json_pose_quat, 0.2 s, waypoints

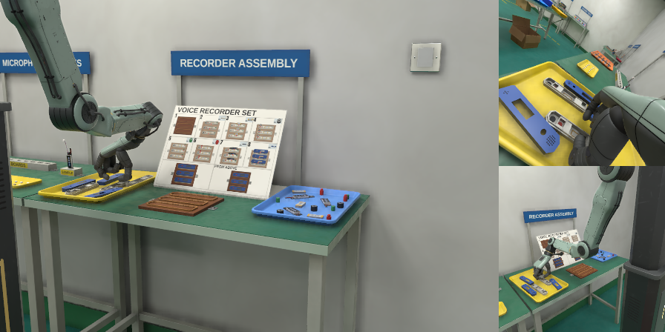R 544 141 28, 0 3 -100, -9 100 3, 20, tips 22 29 128, 23 84 130, 8 53 90, -14 48 80. Base. Camera -740 -928 399, 90 40 -19, 41 -91 1
{"arm": {"position": [0.544, 0.141, 0.028], "rotation": [0.000, 0.046, -0.999, -0.016], "gripper": 0.020, "thumb": [0.022, 0.029, 0.128], "index": [0.023, 0.084, 0.130], "middle": [0.008, 0.053, 0.090], "ring": [-0.014, 0.048, 0.080]}, "base": [0.000, 0.000, 0.000]}

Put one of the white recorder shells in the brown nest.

{"arm": {"position": [0.544, 0.141, 0.024], "rotation": [-0.001, 0.046, -0.999, -0.018], "index": [0.023, 0.083, 0.130], "middle": [0.008, 0.052, 0.090], "ring": [-0.013, 0.048, 0.080]}}
